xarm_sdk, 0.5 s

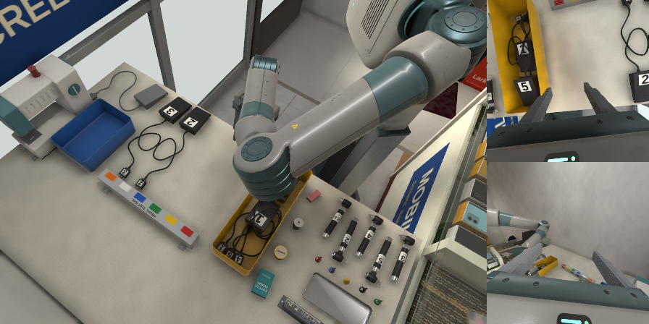R 659 -154 528, 3 99 -13, 99 -4 -14, 128. L 425 153 133, 11 23 -97, 76 -65 -7, 81. Camera 553 672 966, -11 -47 -87, -99 11 6
right.set_servo_cartesian([658.5, -153.7, 527.8, -134.3, -78.9, 42.3])
right.set_gripper_position(850)
left.set_servo_cartesian([425.0, 153.4, 133.2, -175.7, -14.2, 48.6])
left.set_gripper_position(540)

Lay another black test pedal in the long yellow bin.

right.set_servo_cartesian([658.8, -154.4, 527.5, -134.5, -78.9, 42.4])
left.set_servo_cartesian([523.0, 54.0, 108.3, -178.9, -13.6, 50.4])
